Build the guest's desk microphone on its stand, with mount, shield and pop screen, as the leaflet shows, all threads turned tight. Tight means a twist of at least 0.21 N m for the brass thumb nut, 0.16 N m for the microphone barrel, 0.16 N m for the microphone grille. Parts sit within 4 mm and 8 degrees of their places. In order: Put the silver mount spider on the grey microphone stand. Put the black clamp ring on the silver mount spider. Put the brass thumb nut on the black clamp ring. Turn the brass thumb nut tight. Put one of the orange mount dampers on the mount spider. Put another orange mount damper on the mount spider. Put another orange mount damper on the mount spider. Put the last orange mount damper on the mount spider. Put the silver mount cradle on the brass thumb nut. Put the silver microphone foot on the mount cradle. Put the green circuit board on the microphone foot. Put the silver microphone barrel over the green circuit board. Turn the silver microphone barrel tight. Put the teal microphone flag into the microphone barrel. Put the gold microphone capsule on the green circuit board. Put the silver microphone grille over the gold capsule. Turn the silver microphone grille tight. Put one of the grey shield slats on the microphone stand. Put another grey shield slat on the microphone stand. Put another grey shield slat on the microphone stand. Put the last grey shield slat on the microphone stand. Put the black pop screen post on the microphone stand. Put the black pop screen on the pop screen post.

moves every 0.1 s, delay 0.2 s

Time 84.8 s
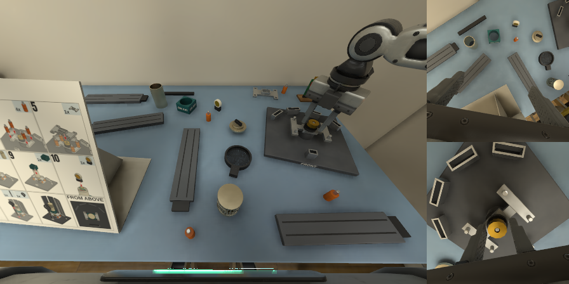C550 R575577329500600500567500426040e617516270 L450505336518597518570500429110e402487276 E500550

R500500500500463500500e499498501
R500500501500452500500
R500500501500447500500
R500500500500446500500
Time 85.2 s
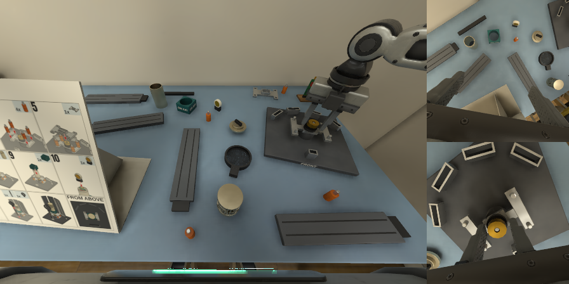C550 R575577329500600500588500452040e617516270 L450505336518597518570500429110e402487276 E500550

R500500500500446500500e500501500
R500500500500445500500
R500500500500445500500
R500500500500445500500e499501502
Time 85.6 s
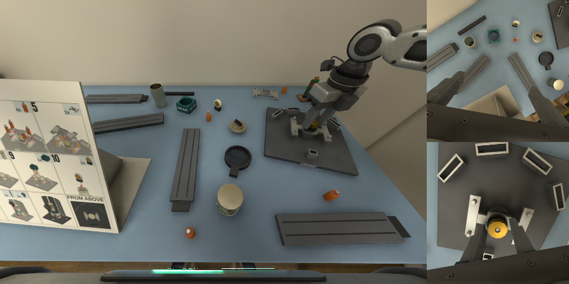C550 R575577329500600500595500530040e617517271 L450505336518597518570500429110e402487276 E500550

R500500500500445499500
R500500500500446499500
R500501499500446500500e500501500
R500500500500445500500
